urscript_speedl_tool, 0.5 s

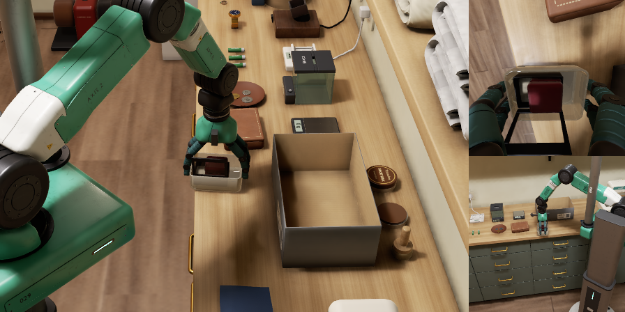R -33 1043 1275, 0 100 0, 100 0 -8, 119, tips 18 -68 147, 18 67 147, -18 67 147, -18 -68 147. Camera 1082, 0 62 78, 100 -1 0

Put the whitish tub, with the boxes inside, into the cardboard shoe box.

speedl(in_tool([-0.001, 0.004, -0.058, 0.00, 0.00, 0.10]), a=5)
rq_move(51)
set_thumb([0.000, 0.016, 0.003])
set_index([0.000, -0.021, 0.003])
set_middle([0.000, -0.022, 0.004])
set_ring([0.000, 0.020, 0.003])
